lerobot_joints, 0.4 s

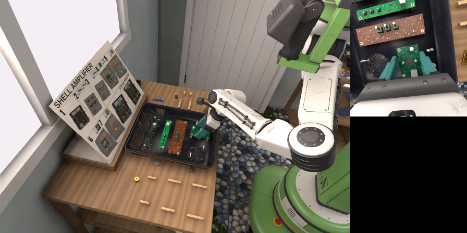R joints -95 80 119 132 -41 -62 120, 632 149 40, 42 7 -91, 16 -99 0, 57. Torso joints 422. Base. Camera 548 789 778, 21 -66 -72, -93 -37 7
{"j1.pos": -95.3, "j2.pos": 80.0, "j3.pos": 118.7, "j4.pos": 132.2, "j5.pos": -40.6, "j6.pos": -62.3, "j7.pos": 119.8, "grip.pos": 60, "t1.pos": 421.8, "forward.pos": 0.0, "left.pos": 0.0, "turn_left.pos": 0.0}

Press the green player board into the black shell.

{"j1.pos": -95.1, "j2.pos": 79.1, "j3.pos": 120.0, "j4.pos": 131.1, "j5.pos": -39.2, "j6.pos": -61.6, "j7.pos": 119.8, "grip.pos": 48, "t1.pos": 421.6, "forward.pos": 0.0, "left.pos": -0.1, "turn_left.pos": 0.0}
